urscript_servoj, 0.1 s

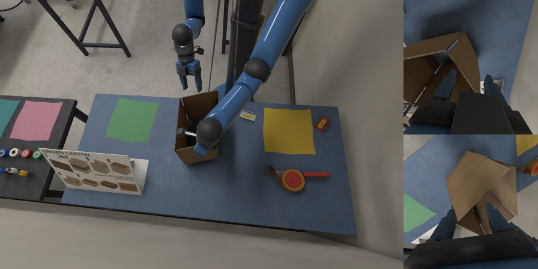R joints -18 -9 137 8 -101 24, 409 -79 310, 38 27 -88, -1 96 28, 66. L joints -10 40 69 10 -107 102, 646 77 304, 1 -16 -99, 100 -2 1, 64. Torso joints 842. Base. Camera 833 208 1067, -29 -19 -94, -41 91 -6
servoj([-0.3067, -0.1522, 2.3847, 0.1406, -1.7632, 0.4166]) # right
rq_move(77) # right
servoj([-0.1789, 0.7023, 1.2118, 0.1672, -1.8744, 1.7830]) # left
rq_move(82) # left
set_torso([0.842])
set_base([0.000, 0.000, 0.0000])

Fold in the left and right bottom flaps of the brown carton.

servoj([-0.3333, -0.1401, 2.3765, 0.1062, -1.7804, 0.5714]) # right
rq_move(85) # right
servoj([-0.1863, 0.6797, 1.2503, 0.1662, -1.8553, 1.9370]) # left
set_base([0.000, 0.000, -0.0001])
